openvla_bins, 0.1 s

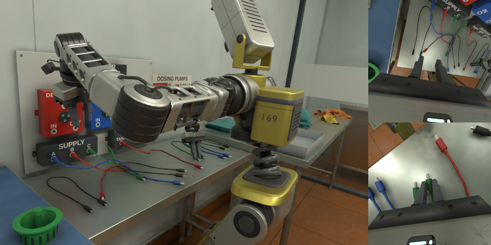R 61 165 1227, 17 96 -21, -87 5 -49, 15. L -286 -9 710, -12 80 59, 56 -44 70, 31. Base. Camera 460, 8 -97 -24

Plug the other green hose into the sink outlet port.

129 119 126 128 128 128 0 128 128 128 128 128 128 71 128 128 128
